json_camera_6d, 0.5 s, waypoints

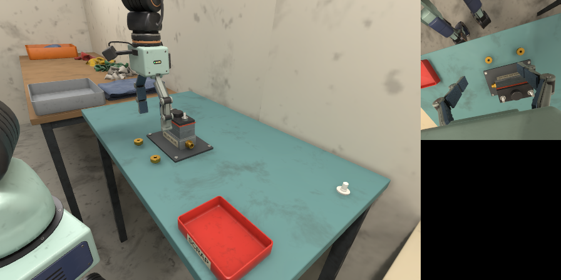R -149 -56 603, -3 88 47, -61 -39 69, 128. Base. Camera 1220, 3 -88 -47
{"arm": {"position": [-0.149, -0.056, 0.603], "rotation": [-0.795, 0.267, -0.545, -0.606, -0.393, 0.692], "gripper": 0.128}, "base": [0.000, 0.000, 0.000]}

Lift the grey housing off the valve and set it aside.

{"arm": {"position": [-0.111, -0.107, 0.675], "rotation": [-0.794, 0.262, -0.549, -0.607, -0.391, 0.692], "gripper": 0.128}, "base": [0.000, 0.000, 0.000]}
